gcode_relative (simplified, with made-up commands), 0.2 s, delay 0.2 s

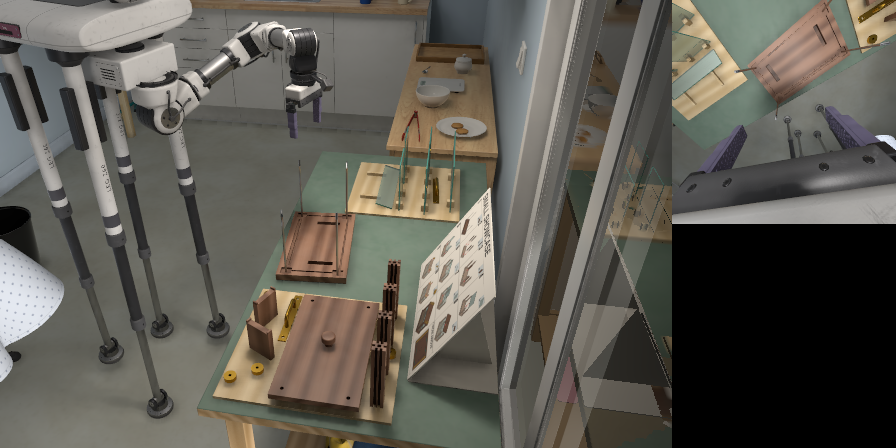R 655 122 346, 0 0 -100, 0 -100 0, 110. Base. Camera 1438 -1092 965, -42 73 -55, 87 49 -1

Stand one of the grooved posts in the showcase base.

M100 (base) 21.5 -32.4 2.0
